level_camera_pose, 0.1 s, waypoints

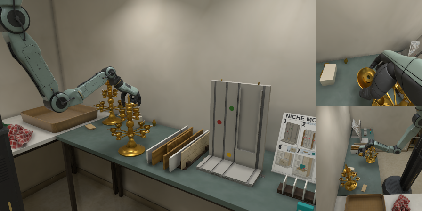R -183 450 1535, -3 97 25, 99 0 11, 48, tips 20 9 149, 20 100 150, 8 54 76, -13 52 68. Base. Camera 1484, -1 29 96, 100 3 0
R454613634497597525599500511048t500500500i500500500m500500500r500500500 B500500500

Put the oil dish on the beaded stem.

R454613634497597525599500510032t501512500i501489499r500499500 B499500500
